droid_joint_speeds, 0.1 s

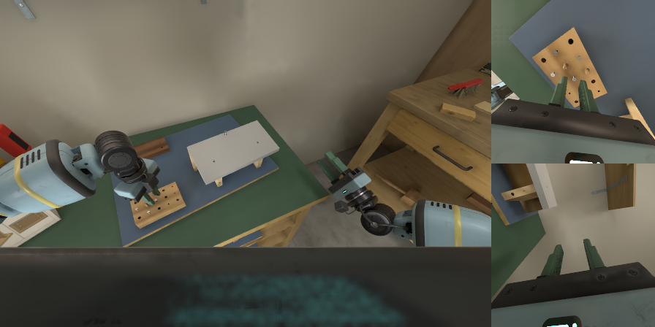R joints 64 65 -103 109 -92 -52 -116, 471 -249 153, 84 51 19, -17 -9 98, 40. L joints 61 58 -65 115 69 -90 130, 383 288 78, 1 -1 -100, 97 -23 1, 23. Torso joints 513. Base. Head 0 50. Camera 95 0 583, 64 0 -77, 0 -100 0

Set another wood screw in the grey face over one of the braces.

[0.00, 0.00, 0.00, 0.00, 0.00, 0.00, 0.00, 0.64, -0.05, -0.05, -0.05, -0.09, -0.11, 0.05, -0.07, 0.79, 0.000, 0.000, 0.000, 0.00, 0.00, 0.00]
